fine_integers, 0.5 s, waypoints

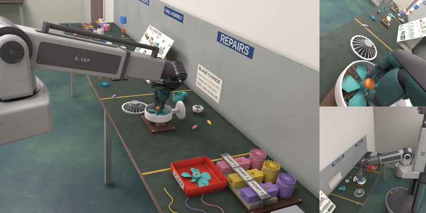R 661 90 85, -1 -1 -100, 29 96 -1, 16, tips 15 31 122, 24 63 123, 6 63 123, -8 28 66, -17 30 58. Base. Camera -156 -884 712, 58 69 -44, 78 -62 7
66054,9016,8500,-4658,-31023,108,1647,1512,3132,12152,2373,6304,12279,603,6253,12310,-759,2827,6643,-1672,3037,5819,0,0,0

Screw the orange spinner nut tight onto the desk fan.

65965,9008,8580,-18946,-25099,113,157,1630,4298,11739,2279,5753,12146,573,5622,12065,-771,2831,6432,-1609,3057,5864,16,0,-2
